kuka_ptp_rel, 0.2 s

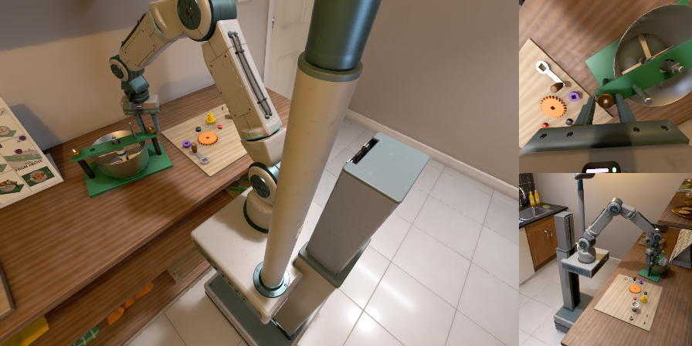R joints 1 30 15 98 -11 52 -124, 576 87 145, 1 -2 -100, 61 79 0, 37. Torso joints 510. Base. Camera -166 336 678, 43 -52 -74, -72 -69 6

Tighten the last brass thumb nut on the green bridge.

PTP_REL {A1 0.00, A2 0.10, A3 0.01, A4 -0.16, A5 -0.06, A6 0.07, A7 -0.19}
GRIP(0.3)
